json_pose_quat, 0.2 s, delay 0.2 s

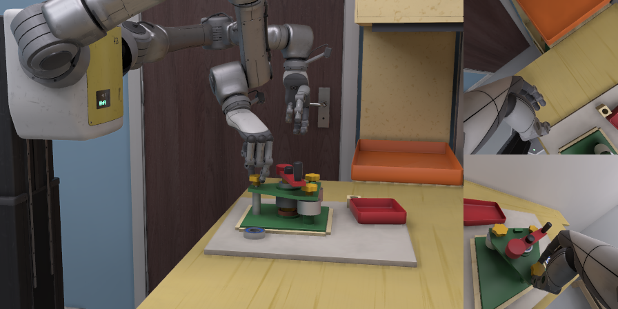R 478 -12 113, 1 -2 -100, 63 -78 2, 16, tips 15 27 134, 17 70 135, 7 48 68, -11 47 60. L 544 291 189, 0 -71 -70, 0 -70 71, 34, tips 15 -26 134, 26 -76 136, 7 -75 135, -11 -43 72. Base. Camera 676 -1395 411, -18 97 -18, 98 18 0
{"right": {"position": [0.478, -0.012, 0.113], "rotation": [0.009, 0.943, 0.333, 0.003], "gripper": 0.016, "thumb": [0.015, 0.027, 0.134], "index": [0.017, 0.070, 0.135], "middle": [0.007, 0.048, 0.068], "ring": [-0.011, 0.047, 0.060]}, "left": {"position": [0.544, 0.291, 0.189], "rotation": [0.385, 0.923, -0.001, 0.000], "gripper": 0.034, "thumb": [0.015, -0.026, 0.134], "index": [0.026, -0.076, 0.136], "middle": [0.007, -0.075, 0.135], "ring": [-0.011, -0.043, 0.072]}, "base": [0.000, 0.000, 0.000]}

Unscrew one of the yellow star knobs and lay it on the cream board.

{"right": {"position": [0.478, -0.011, 0.116], "rotation": [0.009, 0.763, 0.646, 0.007], "gripper": 0.000, "thumb": [0.015, 0.039, 0.131], "index": [0.019, 0.057, 0.132], "ring": [-0.011, 0.046, 0.060]}, "left": {"position": [0.544, 0.290, 0.189], "index": [0.026, -0.075, 0.136], "middle": [0.007, -0.076, 0.135], "ring": [-0.012, -0.043, 0.071]}}
